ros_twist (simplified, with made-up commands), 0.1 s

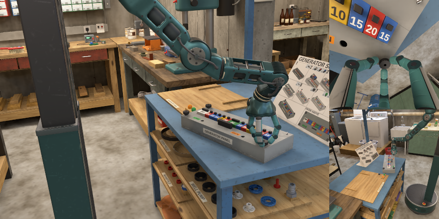R 531 -59 80, 5 -14 -99, 32 -93 15, 30, tips 0 -24 152, 20 12 152, -19 11 152. Base. Camera -8 -963 576, 20 92 -34, 97 -24 -6

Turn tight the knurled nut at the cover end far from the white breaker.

twist: {linear: {x: -0.001, y: 0.001, z: -0.003}, angular: {x: -0.01, y: -0.02, z: 2.04}}
gripper: {position: 0.029}
thumb: {thumb_x: 0.000, thumb_y: 0.000, thumb_z: 0.000}
index: {index_x: 0.000, index_y: 0.000, index_z: 0.000}
middle: {middle_x: 0.000, middle_y: 0.000, middle_z: 0.000}
cmd_vel: {linear: {x: 0.000, y: 0.000}, angular: {z: 0.00}}
